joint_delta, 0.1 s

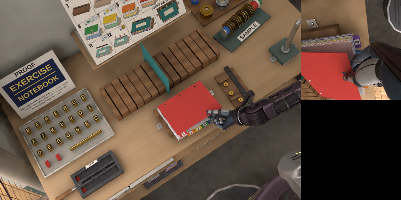R joints 60 65 -100 130 14 -41 -108, 439 -128 94, 86 49 -14, -19 4 -98, 0, tips 12 36 104, 20 44 105, 5 44 105, -9 36 47, -18 35 42. Torso joints 689. Base. Camera 140 264 1413, 34 -18 -92, -64 -76 -9

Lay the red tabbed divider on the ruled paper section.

R530500484490562517466501t507535478i496481490m499483489r500500500l500500500 B500500500
